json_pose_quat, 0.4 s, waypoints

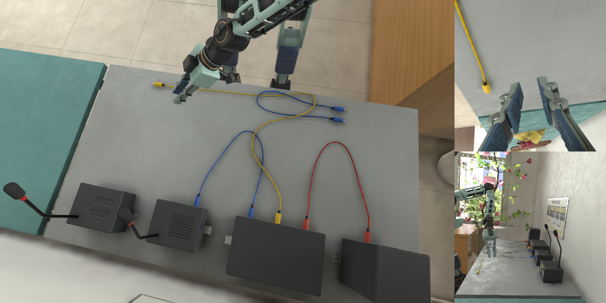R 411 -207 89, 23 -61 -76, 94 35 1, 25. Base. Camera 750 66 761, -26 -11 -96, -21 98 -6
{"arm": {"position": [0.411, -0.207, 0.089], "rotation": [0.287, 0.537, 0.769, -0.196], "gripper": 0.025}, "base": [0.000, 0.000, 0.000]}

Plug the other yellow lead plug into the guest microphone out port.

{"arm": {"position": [0.342, -0.304, 0.066], "rotation": [0.255, 0.645, 0.679, -0.240]}}
